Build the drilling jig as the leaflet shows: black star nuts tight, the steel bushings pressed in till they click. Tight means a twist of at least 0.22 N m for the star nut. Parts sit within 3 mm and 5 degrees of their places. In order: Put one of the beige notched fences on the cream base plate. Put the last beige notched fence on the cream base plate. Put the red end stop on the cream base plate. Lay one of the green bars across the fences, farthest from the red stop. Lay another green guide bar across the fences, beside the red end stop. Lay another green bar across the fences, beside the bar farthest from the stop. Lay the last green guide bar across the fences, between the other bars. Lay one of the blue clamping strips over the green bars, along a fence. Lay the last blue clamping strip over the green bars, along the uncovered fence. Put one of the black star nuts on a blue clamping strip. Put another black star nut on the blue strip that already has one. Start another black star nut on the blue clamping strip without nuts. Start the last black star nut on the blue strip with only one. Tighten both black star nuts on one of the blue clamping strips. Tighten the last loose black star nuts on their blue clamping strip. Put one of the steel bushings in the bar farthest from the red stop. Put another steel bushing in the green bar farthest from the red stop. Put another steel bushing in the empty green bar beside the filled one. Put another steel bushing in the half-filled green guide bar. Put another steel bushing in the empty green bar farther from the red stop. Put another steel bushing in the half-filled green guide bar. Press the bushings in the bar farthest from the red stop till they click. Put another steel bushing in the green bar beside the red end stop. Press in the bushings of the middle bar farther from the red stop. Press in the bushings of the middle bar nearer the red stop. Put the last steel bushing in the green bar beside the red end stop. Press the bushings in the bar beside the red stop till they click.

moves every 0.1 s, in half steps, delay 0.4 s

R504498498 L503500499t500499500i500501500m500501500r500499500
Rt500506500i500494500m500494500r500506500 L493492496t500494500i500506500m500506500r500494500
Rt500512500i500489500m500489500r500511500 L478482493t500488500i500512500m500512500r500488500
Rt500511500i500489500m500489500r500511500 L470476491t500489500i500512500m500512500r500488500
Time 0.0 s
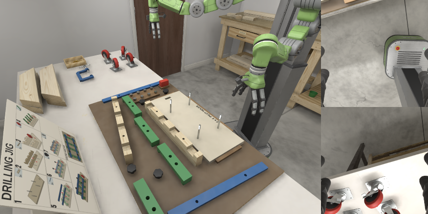C538 R488601607500600500525500403126t518426647i518574647m482574647r482426647e562555590 L597623419500600500475500597126t518574647i518426647m482426647r482574647e654581467

Rt500509499i500490499m500490499r500510499 L470476491t500491500i500511500m500511500r500489500
Rt500506500i500489500m500489500r500511500 L480482495t500494500i500511500m500511500r500489500
R504496500t500505500i500489500m500489500r500511500 L492490497t500495500i500511500m500511500r500489500
Rt500505500i500488500m500488500r500512500 Lt500495500i500511500m500511500r500489500
Rt500507500i500489500m500489500r500511500 Lt500493500i500511500m500511500r500489500
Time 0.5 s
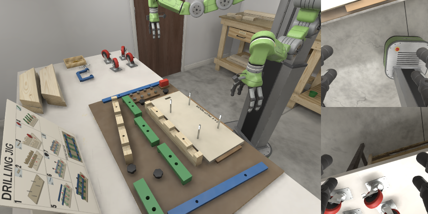C538 R488601606500600500525500403106t518439647i518561647m482561647r482439647e562555589 L591619417500600500475500597105t518561647i518440647m482440647r482560647e649578464

Rt500508500i500489500m500489500r500511500 Lt500492500i500511500m500511500r500489500
Rt500508500i500488500m500488500r500512500 Lt500491500i500512500m500512500r500488500
R504498498t500508500i500488500m500488500r500512500 Lt500491500i500512500m500512500r500488500
R507496497t500509500i500488500m500488500r500512500 L504500498t500491500i500511500m500511500r500489500
Rt500509500i500495500m500495500r500505500 Lt500492500i500505500m500505500r500495500
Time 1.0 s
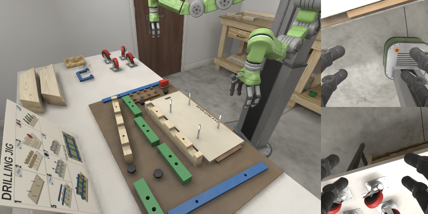C538 R488601607500600500525500403079t518449647i518544647m482544647r482456647e562555590 L590618417500600500475500597079t518551647i518456647m482456647r482544647e648577464

Rt500511500i500495500m500495500r500505500 Lt500490500i500504500m500504500r500496500
Ri500499500m500499500r500501500 Lt500499499i500503499m500503499r500497499
Rt500507499i500485497m500485497r500515497 Lt500492498i500516496m500516496r500484496
Rt500502500i500499500m500499500r500501500 Lt500497500i500501500m500501500r500499500
Rt500505499i500494499m500494499r500506499 L503500499t500496501 B502502501
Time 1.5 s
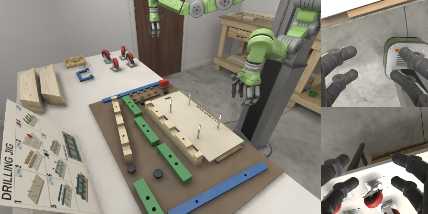C538 R489600606500600500525500403052t518463647i518531647m482531647r482469647e562556589 L590618417500600500475500597053t518537647i518469647m482469647r482531647e648577464

Rt500502500i500506501m500506501r500494501 Lt500498501i500498501m500498501r500502501 B508506504
Lt500497500i500497500m500497500r500503500 B516513508
Li500498500m500498500r500502500 B524520513
B531527517
B537532521
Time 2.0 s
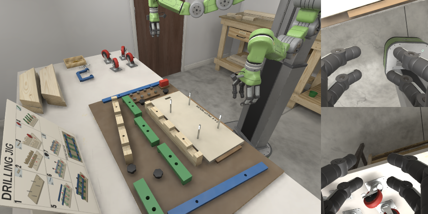C538 R488600605500600500526500403038t518471646i518525646m482525646r482475646e561556588 L590618416500600499474500597043t518531647i518473646m482473646r482527646e648577462

B543537524
B547541526
B550543528
B551545529
B553547530
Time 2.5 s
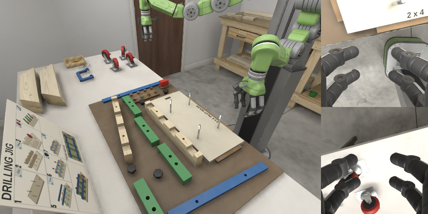C538 R471600574500600500532500405042t518471646i518529647m482529647r482471647e545555562 L585618392500600500468500595042t518529647i518471646m482471646r482529646e640577442

B553547529
B552545529
B549542528
B546539526
B541535522
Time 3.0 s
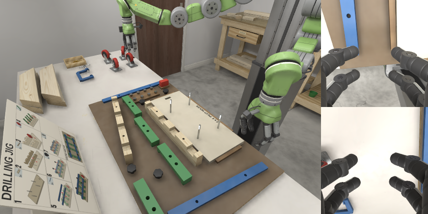C538 R448600523500600500542500409042t518471646i518529647m482529647r482471647e523556519 L581618354500600500458500591042t518529647i518471646m482471646r482529646e630577410

B534530519
B528524515
B521517511
B513511507
hold
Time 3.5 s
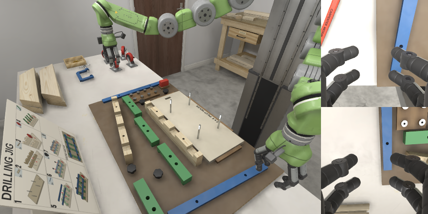C538 R432600478500600500550500413042t518471646i518529647m482529647r482471647e508556481 L580619321500600500451500587042t518529647i518471646m482471646r482529646e624577382

hold
hold
hold
hold
hold
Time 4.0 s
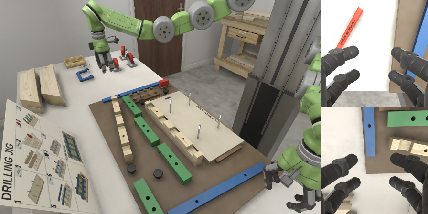C538 R429600466500600500551500414042t518471646i518529647m482529647r482471647e505556471 L581619313500600500449500586042t518529647i518471646m482471646r482529646e623577374

hold
hold
hold
hold
hold
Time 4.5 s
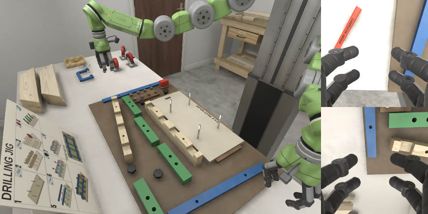C538 R429600466500600500551500414042t518471646i518529647m482529647r482471647e505555471 L580618313500600500449500586042t518529647i518471646m482471646r482529646e623577374

E490505
E468515
E443526
E431531
E442526
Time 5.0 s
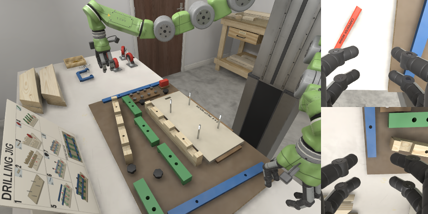C538 R430600467500600500551500414042t518471646i518529647m482529647r482471647e505556471 L580618313500600500449500586042t518529647i518471646m482471646r482529646e623577374

hold
hold
hold
hold
hold
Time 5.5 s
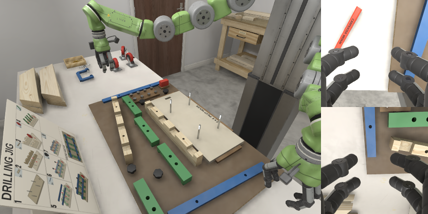C538 R430600467500600500551500414042t518471646i518529647m482529647r482471647e505556471 L580618313500600500449500586042t518529647i518471646m482471646r482529646e623577374

hold
L501500503500502500500
L487500513500508500500
L470502526500516500500
L450504545500528500500
L435508561500536500500
L425508574502542501500
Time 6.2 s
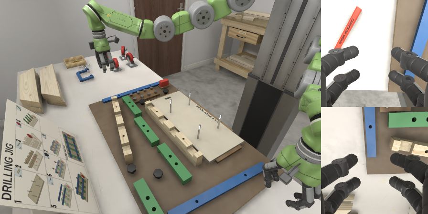C538 R430600467500600500551500414042t518471646i518529647m482529647r482471647e505556471 L580618314500600500450500586042t518529647i518471646m482471646r482529646e623577375

L423508582502544501500e478510513
Re498500499 L426508584502544501500e477512512
L428508585501544503500e477508512
Re498494499 L430506586501544503500e472506511
L431508587502544501500e469506512
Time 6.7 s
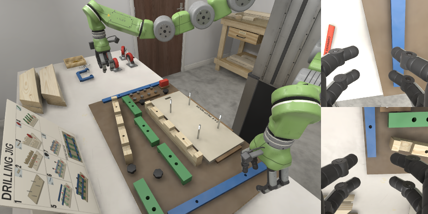C538 R429600467500600500551500414042t518471646i518529647m482529647r482471647e505556471 L564620328501600500477501597042t518529647i518471646m482471646r482529646e619578378

Re498496499 L433508588502544501500e463506511
L435508589502544501500e462504512
Re498496499 L435508592502546501500e457504514
Re498494499 L437508590503546502500e453504516
L434508591503546502500
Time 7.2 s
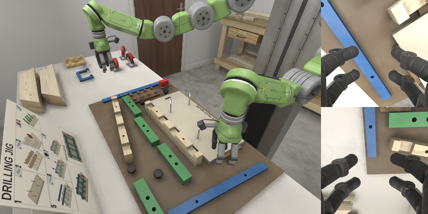C538 R430600467500600500551500414042t518471646i518529647m482529647r482471647e505556471 L545622351501600499516501599042t518529647i518471646m482471646r482529646e612580382

L434510591502546501500
L435514589502546501500
L436520587502546504500
L440522581502542504500
L445520572501538503500
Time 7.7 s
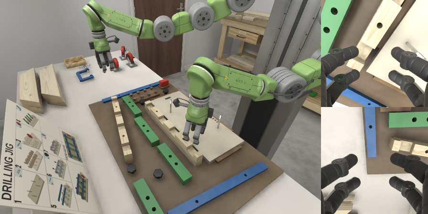C538 R429600467500600500551500414042t518471646i518529647m482529647r482471647e505556471 L527625375501600500555500584042t518529647i518471646m482471646r482529646e600580386

L459514552501528503500
L473508533501518503500
L489504514502510501500
L498500503
hold
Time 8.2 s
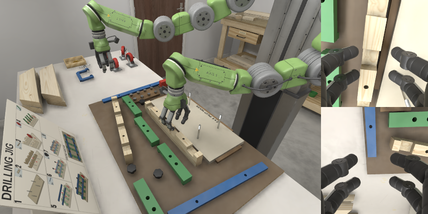C538 R429600467500600500551500414042t518471646i518529647m482529647r482471647e505556471 L511630396501600500582499558042t518529647i518471646m482471646r482529646e587579393

hold
hold
hold
hold
L504498498
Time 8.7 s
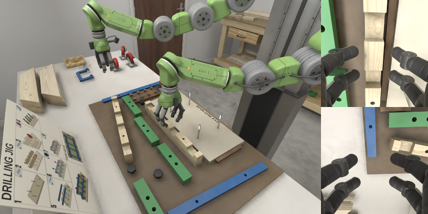C538 R429600467500600500551500414042t518471646i518529647m482529647r482471647e505556471 L508631399501600500585499552042t518529647i518471646m482471646r482529646e585578394

hold
hold
L503498499
hold
L502508501
L502524501499500502500
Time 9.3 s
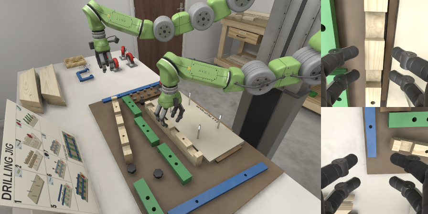C538 R429600467500600500551500414042t518471646i518529647m482529647r482471647e505556471 L508631399501600500585499553042t518529647i518471646m482471646r482529646e585578394

L502536501
Re498494499 L502536501e500522500
L503526499
L503512499
hold
hold
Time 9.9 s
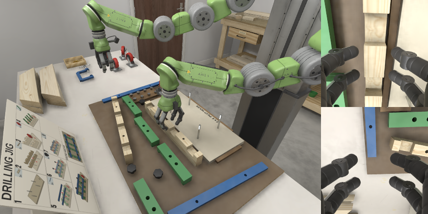C538 R429600467500600500551500414042t518471646i518529647m482529647r482471647e505556471 L508638399500600500585500553042t518529647i518471646m482471646r482529646e585581394

hold
R512504484500490500500
R518514466500478500500
R524524444500466500500
R531532430500454500500
R536540417500446500500
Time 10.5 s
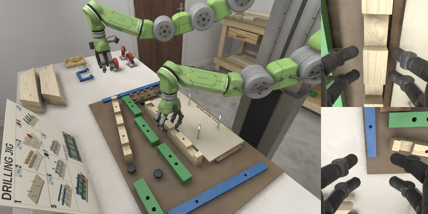C538 R429600467500600500552500415042t518471646i518529647m482529647r482471647e505556470 L508639399500600500585500553042t518529647i518471646m482471646r482529646e585582394

R539540412499444502500
R540542410499442502500
R539544412500442500500
R536542412500442500500
R537542410500442500500
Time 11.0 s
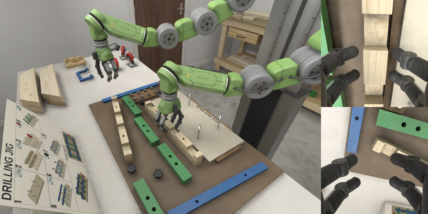C538 R436609450500600500580500440042t518471646i518529647m482529647r482471647e511565461 L508639399500600500585500553042t518529647i518471646m482471646r482529646e585582394

R538544409500442500500
R537542410499442502500
R535538418497446501500
R532534428497452501500
R523524446499464502500
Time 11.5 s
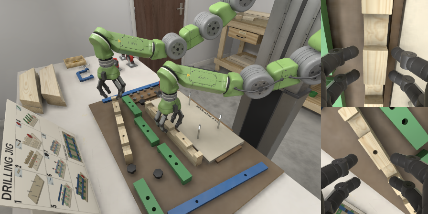C538 R445621426500600500599500489042t518471646i518529647m482529647r482471647e517571450 L508639399500600500585500553042t518529647i518471646m482471646r482529646e585582394

R517516464499478502500
R509506485500490500500
hold
hold
R504496500
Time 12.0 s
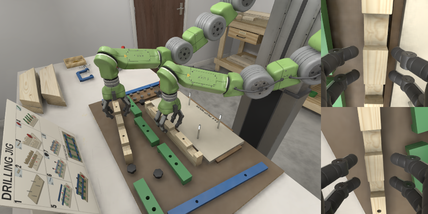C538 R451630408500600500595500530042t518471646i518529647m482529647r482471647e521571443 L508639399500600500585500553042t518529647i518471646m482471646r482529646e585582394

R504500500
R503516499499500502500
R502532501
R502538501
R503532502
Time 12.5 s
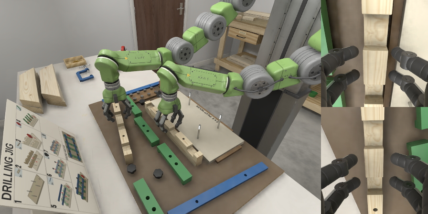C538 R452631407500600500595500532042t518471646i518529647m482529647r482471647e521571442 L508639399500600500585500553042t518529647i518471646m482471646r482529646e585582394

R504518500
R504506500499502502500
hold
hold
R504498500t500502500i500497500m500497500r500503500 L503500499t500497500i500502500m500502500r500498500
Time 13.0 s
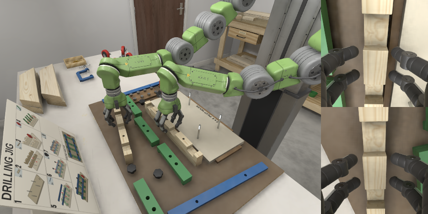C538 R452639407500600500595500532042t518471646i518529647m482529647r482471647e521572443 L508639399500600500585500553042t518529647i518471646m482471646r482529646e585582394

R504502500t500508500i500492500m500492500r500508500 L503502499t500492500i500508500m500508500r500492500
Rt500511500i500488500m500488500r500512500 Lt500488500i500512500m500512500r500488500
Rt500511500i500488500m500488500r500512500 Lt500488500i500512500m500512500r500488500
Rt500502500i500496499m500496499r500504499 Lt500498499i500503499m500503499r500497499
Rt500512495i500479491m500479491r500520491 Lt500486493i500519491m500519491r500481491
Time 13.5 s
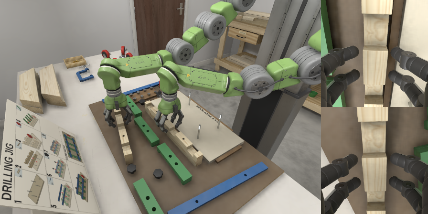C538 R452640407500600499595501532037t518473646i518526647m482526647r482474647e521572443 L508640399500600500585500553037t518526647i518473646m482473646r482527646e585582394

Rt500524488i500464480m500464480r500536480 Lt500475486i500535480m500535480r500465480
Rt500530483i500458473m500458473r500543473 Lt500470483i500541475m500541475r500459475
Rt500529484i500459474m500459474r500542474 Lt500471484i500540476m500540476r500460476
R503490502i500459475m500459475r500541475 L504492500t500472485r500461477
R508474507t500528485 L504476500
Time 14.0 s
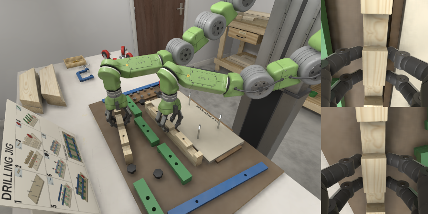C538 R452640407500600499595501532024t518480646i518520646m482520646r482480646e521572443 L508640399500600500585500553024t518520646i518480646m482480646r482520646e585583394

R510456518 L508454502
R521442543 L522430511
R529436571 L537410520
R539448594e528548547 L548400529
R542460605e529546552 L557402534
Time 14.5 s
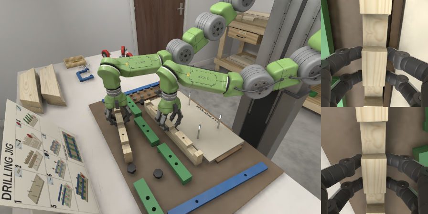C538 R452636408499600499595501532023t518480645i518519646m482519646r482480646e522574444 L508636399500600500585500553023t518519645i518480645m482480645r482519645e586581394

R544472610e527540551 L573430542
R540472608 L587460550
R540476601 L592484553
R538474595 L588494551501502498500
R540474596 L587500550
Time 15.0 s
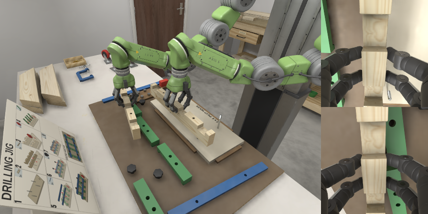C538 R461625432498600499595502532023t518480645i518519646m482519646r482480646e531587457 L520614407499600500585501553023t518519645i518480645m482480645r482519645e595574396

R541472602 L588502551
R542472609 L576500544
R542472612 L554500530e529510499
R541474606 L532500517
R538476600
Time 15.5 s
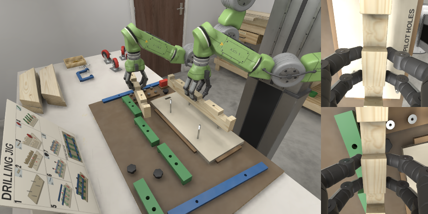C538 R471619457499600499595502532023t518480645i518519646m482519646r482480646e542585469 L543612420498600500585501552023t518519645i518480645m482480645r482519645e614573397

R531480581
R523484558
R515490533
R508492514
hold
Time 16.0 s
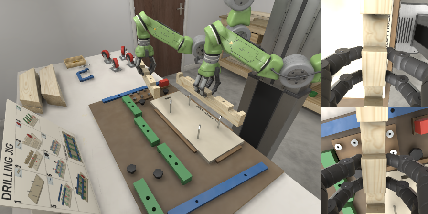C538 R480613483499600499595501532023t518480645i518519646m482519646r482480646e552579478 L550613425499600500585501552023t518519645i518480645m482480645r482519645e618575397

R503496499
hold
hold
L507506497
L509512496499500502500
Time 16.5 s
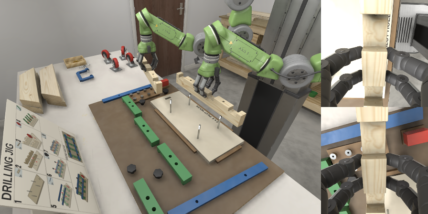C538 R481612488500600499595501532023t518480645i518519646m482519646r482480646e553577479 L550613424500600500585500552023t518519645i518480645m482480645r482519645e618575397

L508514495
L504510498
L503510499
L503508499
L503506499
hold
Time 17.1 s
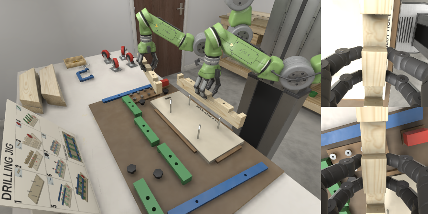C538 R481612488500600499595501532023t518480645i518519646m482519646r482480646e553577479 L551615424499600499585501552023t518519645i518480645m482480645r482519645e620577397

hold
hold
L503512499
L503528499
L504548498
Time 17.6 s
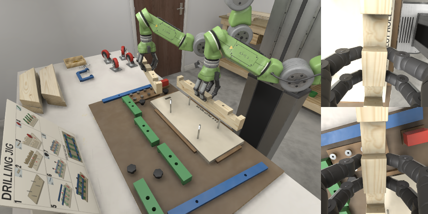C538 R481612488500600499595501532023t518480645i518519646m482519646r482480646e553577479 L551617424499600500586501552023t518519645i518480645m482480645r482519645e620578397

L504560498
L504562498
L501550498
L501536498
L503524499
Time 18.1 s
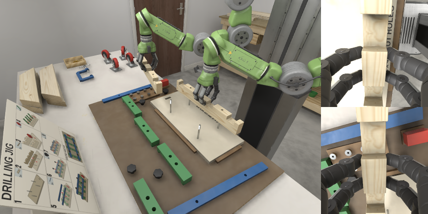C538 R481612488500600499595501532023t518480645i518519646m482519646r482480646e553577479 L551627424500600499586501552023t518519645i518480645m482480645r482519645e621583396

hold
L501502498
hold
hold
Lt500485494i500522491m500522491r500478491
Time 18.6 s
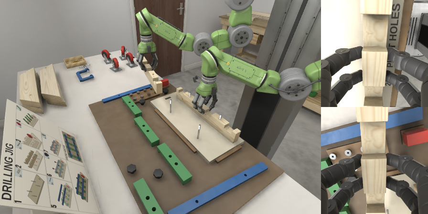C538 R481612488500600499595501532023t518480645i518519646m482519646r482480646e553577479 L551636424499600499586501552023t518519645i518480645m482480645r482520645e622587396

L503498499t500501500i500501500m500501500r500499500
Li500499500m500499500r500501500
Lt500501500i500499500m500499500r500501500
Lt500501500i500499500m500499500r500501500
Lt500502500i500498500m500498500r500501500
L503498499t500505500i500494500m500494500r500505500
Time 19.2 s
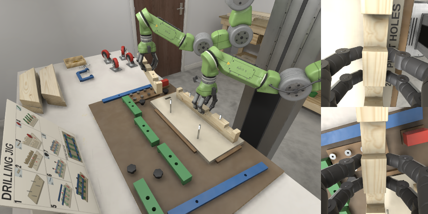C538 R481612488500600499595501532023t518480645i518519646m482519646r482480646e553578479 L551636424499600499585501552026t518521646i518479646m482479646r482521646e622587396

L503492499t500506501i500493501m500493501r500506501
L503476499t500504501i500495501m500495501
R505496496 L504458493
R514496480500498500500 L502444469
R523496458500496500500e523492486 L503442441e500486496
R532498431500494500500 L501456412
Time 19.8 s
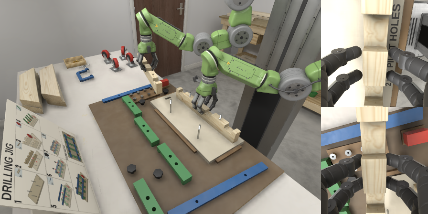C538 R481612488500600499595501532023t518480645i518519646m482519646r482480646e553577479 L551635424499600499585501552039t518528646i518473646m482473646r482527646e622586396

R538498406500492500500 L498472391
R539498393500492500500 L495482380
R536496386500492500500 L495488380
R534498385498492499500 L493492384
R534500385498492499500 L493494384498500499500
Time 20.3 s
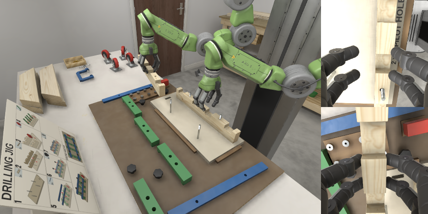C538 R486612477500600499594501535023t518480645i518519646m482519646r482480646e559577475 L550623410499600500585501552041t518529647i518472647m482472647r482529647e623583393

R536498386498492499500 L494494382
R542498388498492499500 L497492381
R550496390498492499500 L501492382
R557498394498492499500 L506492382
R566498402498492499500 L510494382
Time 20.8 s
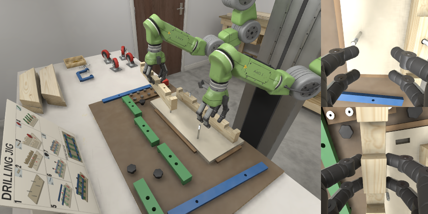C538 R495612448500600500591500541023t518480645i518519646m482519646r482480646e564578468 L548620380499600501585500552041t518529647i518472647m482472647r482529647e620582388

R575498410497494501500 L516494384
R582496421497494501500 L521492391498500499500
R582498437498492499500 L524492402
R567496459e522490502 L521494426
R547498479e516490505 L516496454
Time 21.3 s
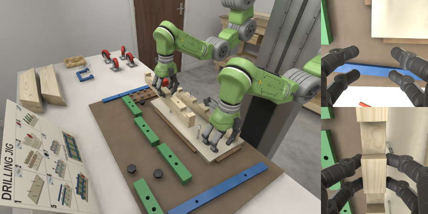C538 R509613421500600500588500548023t518480645i518519646m482519646r482480646e568578463 L549619349499600501585500552041t518529647i518472647m482472647r482529647e614581380

R525498494498498499500 L508498479
L503498495
hold
hold
hold
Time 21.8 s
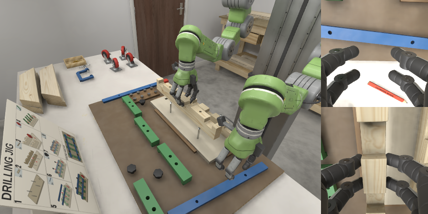C538 R525612408499600500586501551023t518480645i518519646m482519646r482480646e573577463 L553617329500600501585500552041t518529647i518472647m482472647r482529647e612579373

hold
hold
R501498503 L502498504
hold
hold
